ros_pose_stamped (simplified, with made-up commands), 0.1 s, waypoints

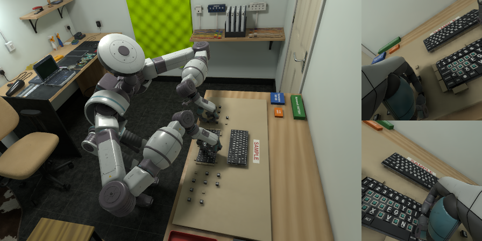R 645 -231 21, 0 1 -100, 99 -11 0, 1, tips 24 43 134, 27 73 136, 9 56 79. L 605 5 21, 0 -1 -100, -100 -7 0, 1, tips 24 -42 133, 27 -74 136, 9 -55 93. Camera 780 -1047 964, -24 72 -65, 97 21 -11
right_pose: {position: {x: 0.6452, y: -0.2305, z: 0.0214}, orientation: {x: -0.746, y: -0.666, z: -0.004, w: 0.003}}
right_gripper: {position: 0.0007}
right_thumb: {thumb_x: 0.0243, thumb_y: 0.0431, thumb_z: 0.1336}
right_index: {index_x: 0.0268, index_y: 0.0726, index_z: 0.1357}
right_middle: {middle_x: 0.0087, middle_y: 0.0559, middle_z: 0.0786}
left_pose: {position: {x: 0.6054, y: 0.0054, z: 0.0207}, orientation: {x: 0.733, y: -0.680, z: 0.000, w: 0.003}}
left_gripper: {position: 0.0014}
left_thumb: {thumb_x: 0.0242, thumb_y: -0.0425, thumb_z: 0.1333}
left_index: {index_x: 0.0266, index_y: -0.0739, index_z: 0.1356}
left_middle: {middle_x: 0.0086, middle_y: -0.0547, middle_z: 0.0927}

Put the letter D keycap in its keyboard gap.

right_pose: {position: {x: 0.6450, y: -0.2308, z: 0.0215}, orientation: {x: -0.749, y: -0.662, z: 0.002, w: 0.001}}
right_gripper: {position: 0.0021}
right_thumb: {thumb_x: 0.0243, thumb_y: 0.0422, thumb_z: 0.1336}
right_index: {index_x: 0.0268, index_y: 0.0735, index_z: 0.1356}
right_middle: {middle_x: 0.0087, middle_y: 0.0553, middle_z: 0.0792}
left_pose: {position: {x: 0.6049, y: 0.0056, z: 0.0216}, orientation: {x: 0.730, y: -0.683, z: -0.001, w: 0.003}}
left_gripper: {position: 0.0000}
left_thumb: {thumb_x: 0.0242, thumb_y: -0.0465, thumb_z: 0.1333}
left_index: {index_x: 0.0276, index_y: -0.0689, index_z: 0.1356}
left_middle: {middle_x: 0.0086, middle_y: -0.0540, middle_z: 0.0922}
